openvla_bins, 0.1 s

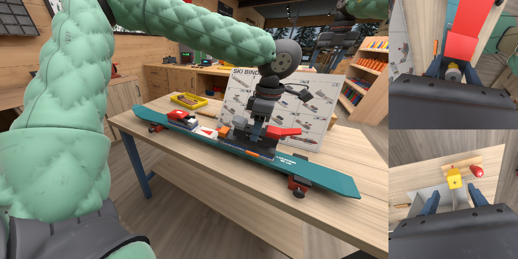R 567 -281 573, 1 84 55, 87 27 -41, 68. L 202 11 423, 1 84 55, -53 47 -70, 52. Base. Camera 1223, 0 -83 -55

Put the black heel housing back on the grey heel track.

128 128 128 128 128 128 157 128 129 129 128 128 128 97 128 128 128
